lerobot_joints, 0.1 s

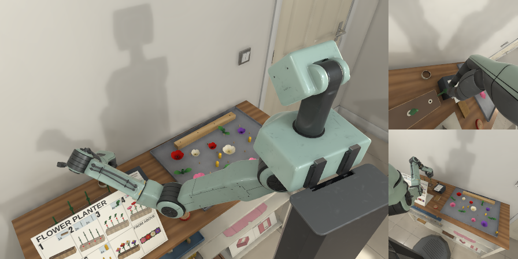R joints -52 45 72 -41 -111 72, 581 443 205, 2 -1 -100, 79 -61 2, 0, tips 19 42 149, 22 63 150, 8 52 83, -13 49 73. Torso joints 675. Base. Camera -337 438 1215, 68 -30 -67, -41 -91 -1
{"j1.pos": -52.4, "j2.pos": 45.2, "j3.pos": 72.1, "j4.pos": -41.3, "j5.pos": -110.9, "j6.pos": 72.3, "grip.pos": 0, "thumb_x.pos": 19.2, "thumb_y.pos": 42.3, "thumb_z.pos": 149.1, "index_x.pos": 22.3, "index_y.pos": 62.5, "index_z.pos": 150.3, "middle_x.pos": 7.7, "middle_y.pos": 52.3, "middle_z.pos": 82.6, "ring_x.pos": -13.3, "ring_y.pos": 49.4, "ring_z.pos": 72.8, "t1.pos": 674.5, "forward.pos": 0.0, "left.pos": 0.0, "turn_left.pos": 0.0}

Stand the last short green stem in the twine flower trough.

{"j1.pos": -53.6, "j2.pos": 45.4, "j3.pos": 71.0, "j4.pos": -40.9, "j5.pos": -110.9, "j6.pos": 73.9, "grip.pos": 0, "thumb_x.pos": 20.7, "thumb_y.pos": 48.9, "thumb_z.pos": 147.4, "index_x.pos": 22.3, "index_y.pos": 62.8, "index_z.pos": 149.2, "middle_x.pos": 7.7, "middle_y.pos": 52.3, "middle_z.pos": 82.5, "ring_x.pos": -13.3, "ring_y.pos": 49.4, "ring_z.pos": 72.7, "t1.pos": 674.5, "forward.pos": 0.0, "left.pos": 0.0, "turn_left.pos": 0.0}
